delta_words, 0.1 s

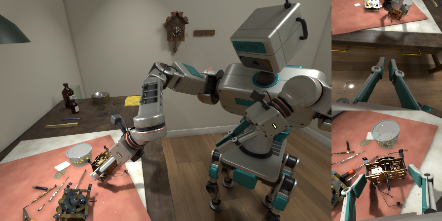R -215 415 475, -65 72 27, 37 -1 93, 108. L 171 329 449, -74 67 3, 4 0 100, 12. Camera 468, -1 41 91, 100 2 0

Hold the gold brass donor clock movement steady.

R right 0 tipaway 0 close 23 L right 0
